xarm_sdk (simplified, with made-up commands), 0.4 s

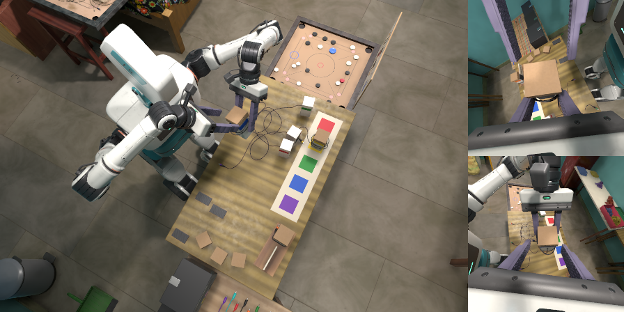R 364 69 473, 26 59 -76, 97 -15 22, 81. L 395 122 390, 26 -50 -83, -96 -1 -29, 51. Base. Camera 719 -214 1416, -26 20 -95, 77 64 -7
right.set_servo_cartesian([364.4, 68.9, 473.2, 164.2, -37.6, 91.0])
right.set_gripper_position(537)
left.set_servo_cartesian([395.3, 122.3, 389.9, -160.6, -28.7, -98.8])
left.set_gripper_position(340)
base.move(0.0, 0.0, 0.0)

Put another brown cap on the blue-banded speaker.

right.set_servo_cartesian([364.8, 25.6, 399.3, 172.7, -32.2, 71.4])
left.set_servo_cartesian([417.0, 125.3, 393.9, -162.2, -30.7, -86.3])
left.set_gripper_position(274)
base.move(0.0, 0.1, 0.0)
